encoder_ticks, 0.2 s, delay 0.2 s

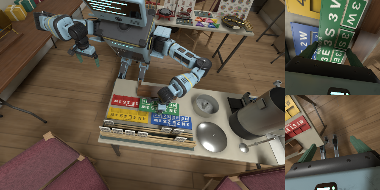R joints 150 39 -88 117 -64 97 -99, 409 -140 242, 0 0 -100, 0 -100 0, 110. L joints 129 67 -100 106 99 -91 -41, 454 371 53, -19 -4 -98, -96 -18 20, 93. Torso joints 295. Base. Camera 923 343 833, -55 -12 -83, -30 95 6
3751,2486,1051,3382,1323,3148,919,110,3518,2813,906,3259,3175,1009,1587,93,295,0,0,2048

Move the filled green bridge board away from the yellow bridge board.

3751,2486,1051,3382,1323,3148,919,110,3501,2965,915,3331,3117,1022,1509,90,295,0,0,2048
